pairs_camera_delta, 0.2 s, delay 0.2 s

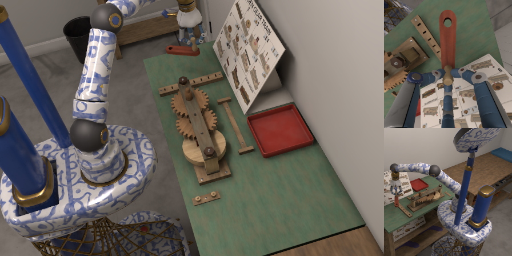R 4 -324 1690, 14 64 76, 73 -58 36, 14, tips 0 -14 145, 13 7 145, -14 8 145. Base. Camera 2092, -13 -65 -75

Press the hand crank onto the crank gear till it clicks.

position x=-17 y=+21 z=-34 rotation rx=-5.7 ry=-24.6 rz=-28.7 grip=+3 thumb thumb_x=+0 thumb_y=+25 thumb_z=-16 index index_x=-30 index_y=-17 index_z=-24 middle middle_x=+31 middle_y=-19 middle_z=-25 | base forward=+0 left=+0 turn_left=+0.0
